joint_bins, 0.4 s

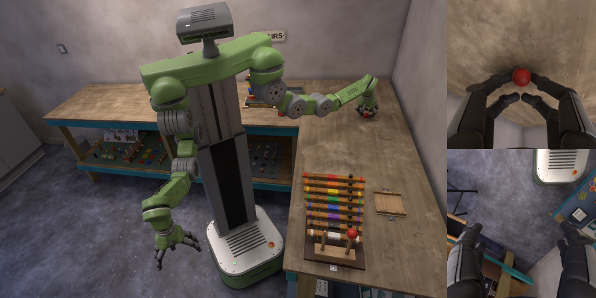R joints 28 -36 91 62 105 165 -13, 387 -360 102, 0 0 -100, 0 100 0, 126, tips 18 -74 147, 18 74 147, -18 74 147, -18 -74 147. L joints 93 42 15 40 144 89 89, 1 872 27, -19 37 -91, -89 -46 -1, 26, tips 19 21 146, 18 -21 146, -18 -10 142, -18 7 142. Torso joints 696. Base. Camera 963 -277 955, -75 21 -62, 38 91 -15

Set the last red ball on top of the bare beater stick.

128 128 128 128 128 128 128 255 128 128 128 128 128 128 128 128 128 128 128 128 119 105 156 151 113 164 110 23 128 128 128 128 128 128 128 128 128 128 128 128 128 128 128 128
